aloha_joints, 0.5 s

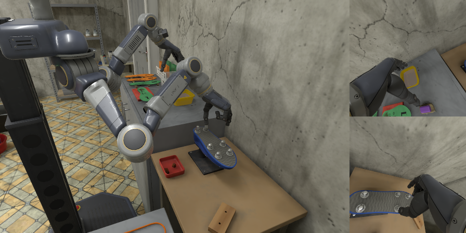R joints 68 61 -62 101 33 -95 45, 503 -413 236, 0 0 -100, 81 -58 0, 43, tips 15 7 124, 15 87 125, 6 44 74, -10 40 66, -21 40 60. L joints -64 76 41 82 -62 -97 -1, 521 -50 363, 0 0 -100, -100 0 0, 96, tips 15 12 123, 21 -106 124, 4 -106 125, -13 -107 122, -28 -104 102. Torso joints 603. Base. Camera 23 -895 608, 46 76 -47, 86 -52 0
[-1.112, 1.330, 0.716, 1.436, -1.077, -1.693, -0.012, 1.00, 0.015, 0.012, 0.123, 0.021, -0.106, 0.124, 0.004, -0.106, 0.125, -0.013, -0.107, 0.122, -0.028, -0.104, 0.102, 1.180, 1.068, -1.090, 1.760, 0.579, -1.658, 0.790, 0.44, 0.015, 0.007, 0.124, 0.015, 0.087, 0.125, 0.006, 0.044, 0.074, -0.010, 0.040, 0.066, -0.021, 0.040, 0.060, 0.603, 0.000, 0.000, 0.000]

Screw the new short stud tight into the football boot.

[-1.110, 1.331, 0.717, 1.433, -1.077, -1.691, -0.012, 1.00, 0.015, 0.012, 0.123, 0.021, -0.106, 0.124, 0.004, -0.106, 0.125, -0.013, -0.107, 0.122, -0.028, -0.104, 0.102, 1.332, 1.078, -1.009, 2.000, 0.916, -1.684, 0.448, 0.49, 0.015, 0.005, 0.124, 0.015, 0.089, 0.125, 0.006, 0.044, 0.074, -0.010, 0.040, 0.066, -0.021, 0.040, 0.060, 0.602, 0.000, 0.000, 0.000]
